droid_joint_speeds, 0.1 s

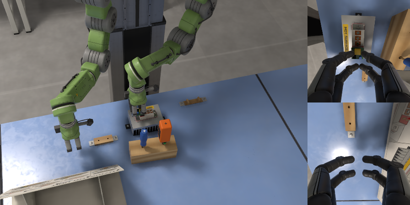R joints 32 -15 32 93 125 141 93, 368 -375 82, 0 0 -100, 100 0 0, 16, tips 18 -16 131, 18 16 131, -18 16 130, -18 -16 131. L joints -53 -18 51 78 123 144 -4, 304 -98 122, 0 0 -100, 100 0 0, 15, tips 19 13 147, 18 -18 147, -18 -6 147, -18 9 147. Torso joints 752. Base. Camera 1110 -315 1319, -56 20 -81, 28 96 5

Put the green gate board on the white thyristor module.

[0.00, -0.01, 0.00, 0.01, 0.00, 0.00, 0.00, 0.87, 0.000, 0.000, 0.000, 0.000, 0.000, 0.000, 0.000, 0.000, 0.000, 0.000, 0.000, 0.000, -0.01, -0.27, 0.83, -0.25, -0.58, 0.70, -0.57, 0.82, 0.000, 0.033, -0.001, 0.000, -0.030, -0.001, 0.000, -0.061, 0.000, 0.000, 0.061, -0.001, 0.000, 0.000, 0.000, 0.00]
